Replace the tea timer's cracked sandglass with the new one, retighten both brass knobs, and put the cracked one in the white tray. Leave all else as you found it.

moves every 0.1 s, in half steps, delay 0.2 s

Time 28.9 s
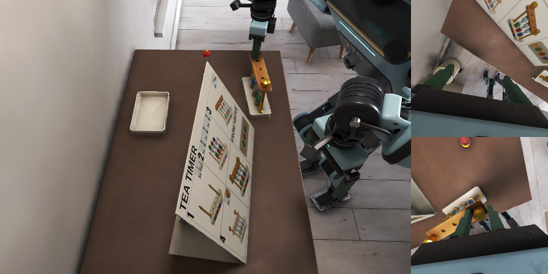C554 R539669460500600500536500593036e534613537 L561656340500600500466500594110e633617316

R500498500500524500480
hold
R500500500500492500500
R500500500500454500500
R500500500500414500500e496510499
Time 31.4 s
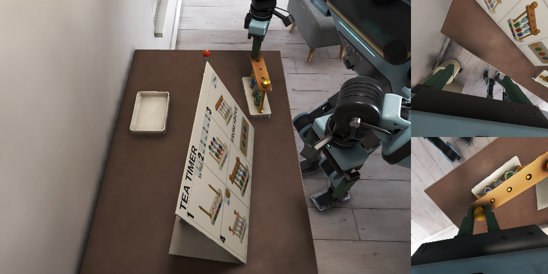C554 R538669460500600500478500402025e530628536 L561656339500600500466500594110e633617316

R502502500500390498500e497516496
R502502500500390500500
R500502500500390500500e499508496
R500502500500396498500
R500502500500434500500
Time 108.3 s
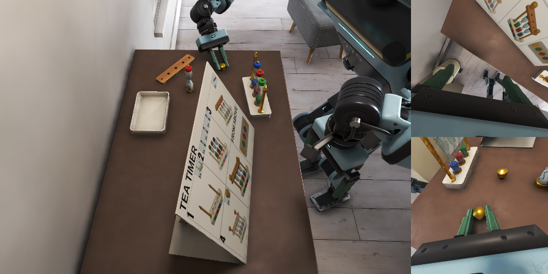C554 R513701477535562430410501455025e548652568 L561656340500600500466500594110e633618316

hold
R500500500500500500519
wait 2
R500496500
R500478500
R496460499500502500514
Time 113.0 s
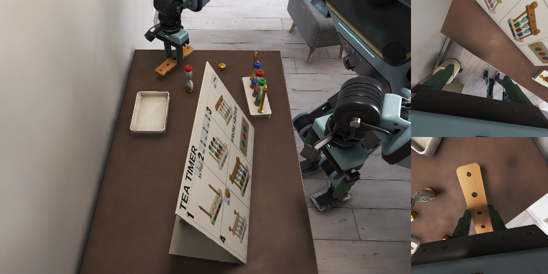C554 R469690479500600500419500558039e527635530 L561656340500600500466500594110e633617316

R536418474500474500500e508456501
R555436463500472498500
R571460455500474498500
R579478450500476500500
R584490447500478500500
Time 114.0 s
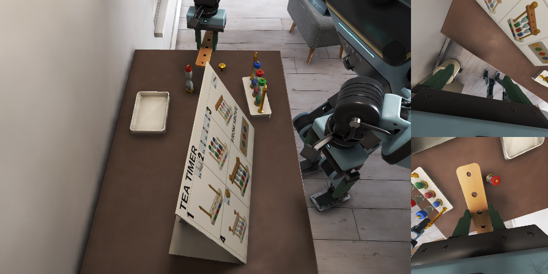C554 R501665459499600500401499517039e530620531 L561656340500600500466500594110e633617316

R584492447498478500500e500480468
R582492448498478498500
R571494455500482498500
R555496463500486500500
R538496475500490500500
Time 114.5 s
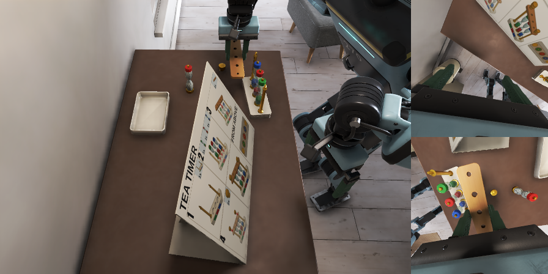C554 R523664445500600500400500497039e530616523 L561656340500600500466500594110e633617316

R522498485500494500500
R509498493
R502500498
hold
hold
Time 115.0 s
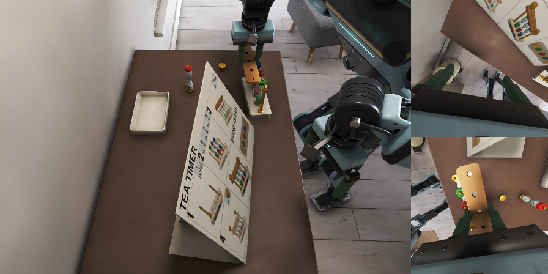C554 R530663440500600500400500491039e530615517 L561656340500600500466500594110e633617316

hold
R516504502
R530510502500498500500
R538512501
R536512501
R530514502
R522514503
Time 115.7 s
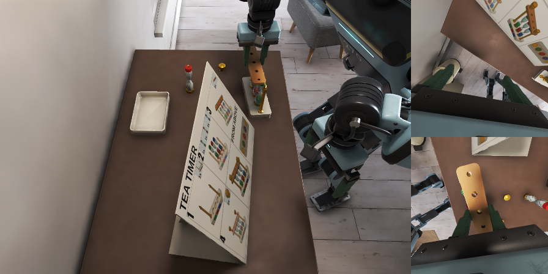C554 R535665441500600500400500490039e530615518 L561656340500600500466500594110e633617316

R510510501
Re502494500
hold
hold
hold
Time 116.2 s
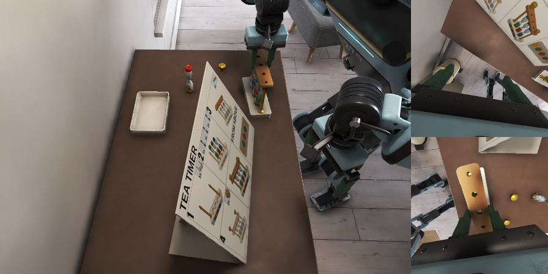C554 R540668441500600500400500490039e530616518 L561656340500600500466500594110e633617316

R500500500
R502502500
R502504498
R500508500
R500508500
R500508500
R500508500
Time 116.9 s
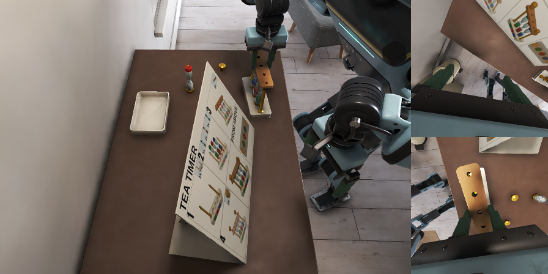C554 R540668441500600500401500490039e530616517 L561656340500600500466500594110e633617316

R500510500
R500510500
R500508500
R500508500
R500508500
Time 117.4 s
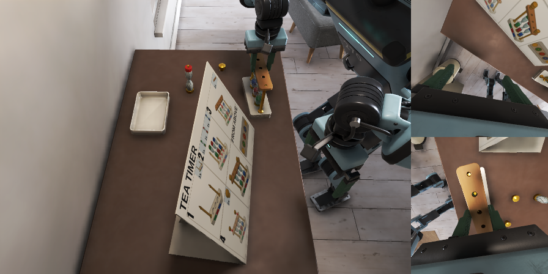C554 R540671441500600500400500490039e529617517 L561656340500600500466500594110e633617316

R500508500
R500508500
R500510500
R500500500
hold
hold
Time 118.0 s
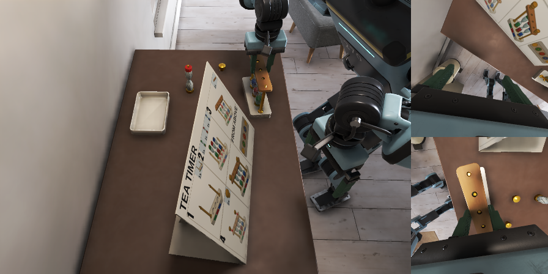C554 R540672441500600500400500490039e529618517 L561656340500600500466500594110e633617316

hold
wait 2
R500500500500500500517
hold
hold
R500496500
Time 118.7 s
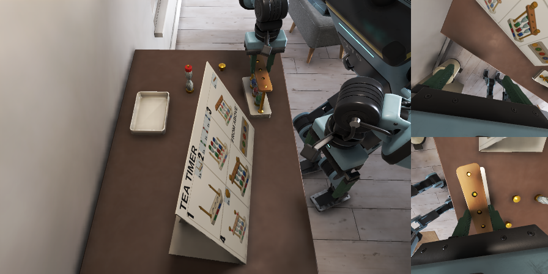C554 R540672441500600500400500490046e529618517 L561656340500600500466500594110e633617316

R498478500500498500500
R492460501500494500486
R463460507500478500500
R429474517500460498500
R411500520500448498500
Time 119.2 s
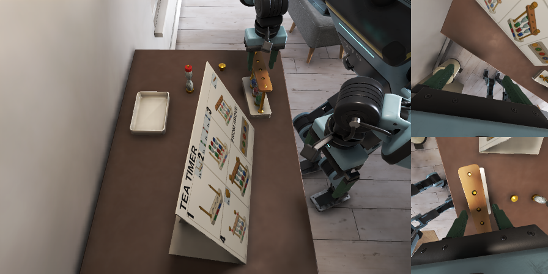C554 R540668441500600500401500488052e530616518 L561656340500600500466500594110e633617316

R413526521500442500500
R427556515500442500500
R442576512500444500500e491542507
R450586512500446500500
R454584510500448502500
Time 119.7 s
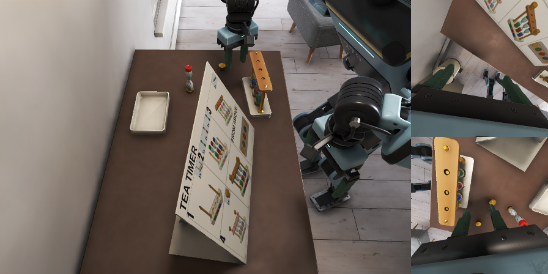C554 R519670445501600500416501445042e528623522 L561656340500600500466500594110e633617316

R460576509500454502500
R469558508500464500500
R479538505500476500500
R488524502500486502500
R494510501500492502500
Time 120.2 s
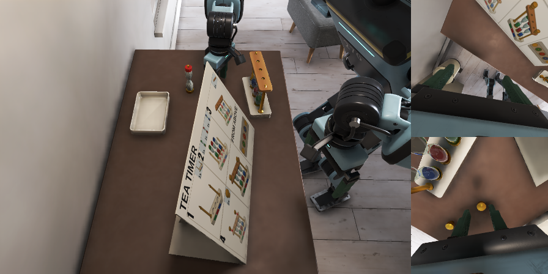C554 R508691448501600500447501415042e526634522 L561656340500600500466500594110e633617316

hold
hold
hold
hold
R500510500
R500520500
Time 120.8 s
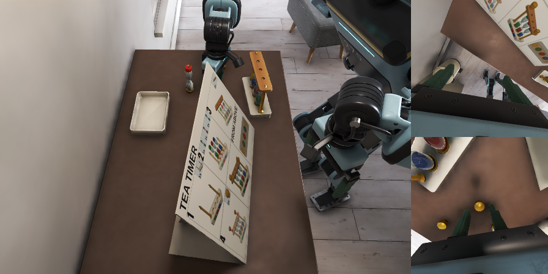C554 R506694448500600500454500411042e526636522 L561656340500600500466500594110e633617316

R500528500
R500532498
R502534500
R502530500
R500518500
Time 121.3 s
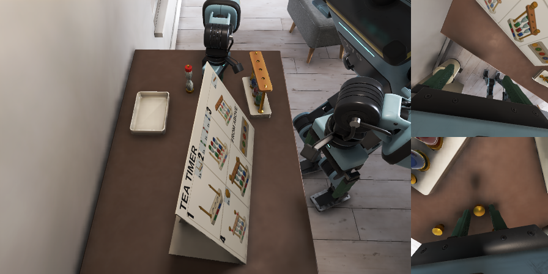C554 R506700448500600500454500411042e526639522 L561656340500600500466500594110e633617316

R500508500500500500474
R500500500
hold
hold
hold
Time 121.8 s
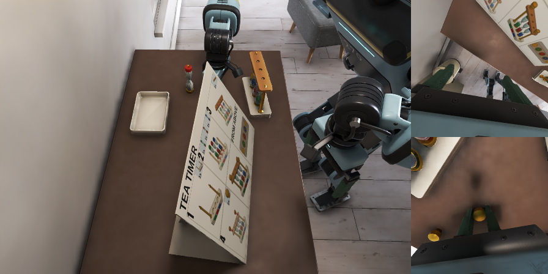C554 R506703448500600500454500411025e526641522 L561656340500600500466500594110e633617316

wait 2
R504474497500488500500
R511446491500474500500
R525426481500454500500e500462488
R536420474500436498500e500458482
R538416471500426498500e503456480
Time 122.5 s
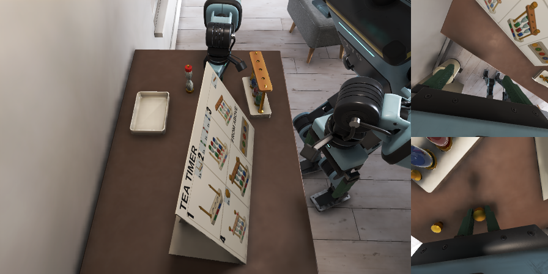C554 R508696447500600500466500406025e526638522 L561656340500600500466500594110e633617316

R538416471500424500500
R540418469500422500500
R542422469500422498500
R547426464500420498500
R556438459500418500500
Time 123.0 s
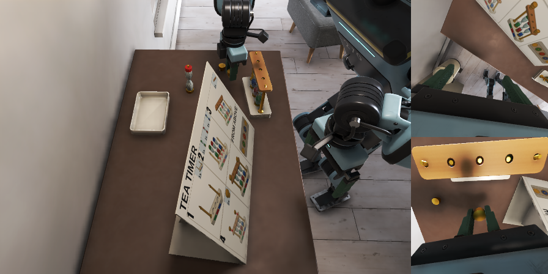C554 R519674439500600500534500406025e527628516 L561656340500600500466500594110e633617316

R567460452500416500500
R572480447500420498500e507486444
R565494452500432498500
R551498462500448500500
R536500474500466500500
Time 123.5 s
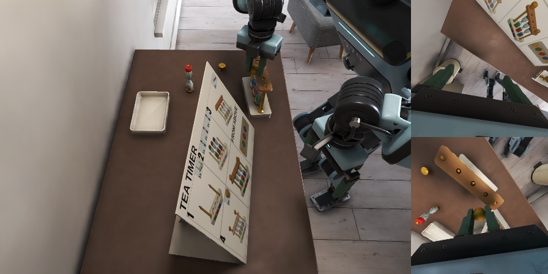C554 R535662427500600501589500454025e528622504 L561656340500600500466500594110e633617316

R520500485500480500500
R509500493498490500500
hold
hold
hold
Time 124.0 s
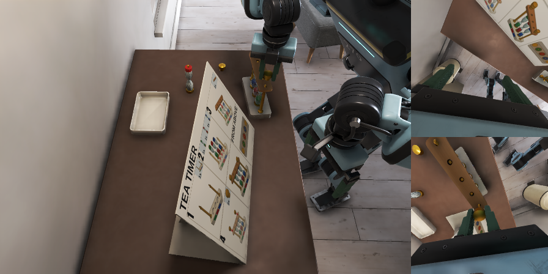C554 R542662422500600500597500477025e529622497 L561656339500600500466500594110e633617316

hold
R500500500
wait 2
R500512498
R498524498
R498528500
R500522500
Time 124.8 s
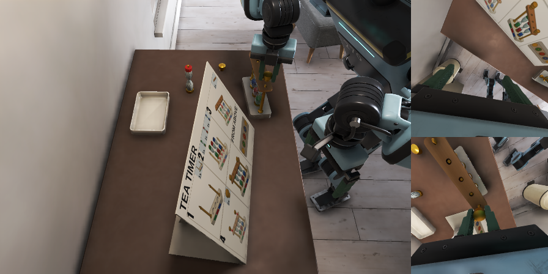C554 R542664422500600500597500477025e529622497 L561656340500600500466500594110e633617316

R500512500
hold
R500500500
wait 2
R500500500
R500502500
R500504500
R500506500
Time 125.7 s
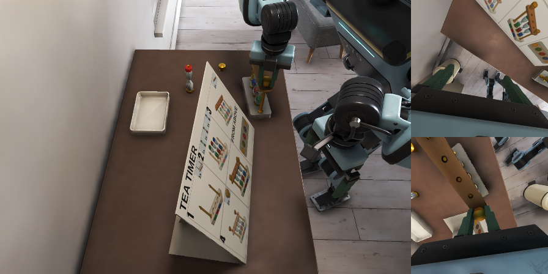C554 R542668422500600500597500477025e529625497 L561656340500600500466500594110e633617316

R500508500
R500510500
R500500500
hold
hold
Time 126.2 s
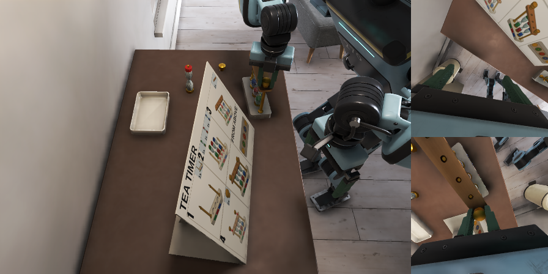C554 R542669422500600500597500477025e528626497 L561656340500600500466500594110e633617316

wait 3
R500500498500510500500
R500500498500528500500
R500502498500560500500
R500502500500590500500
R500502500500604500500e504482501
R500502500500608500500
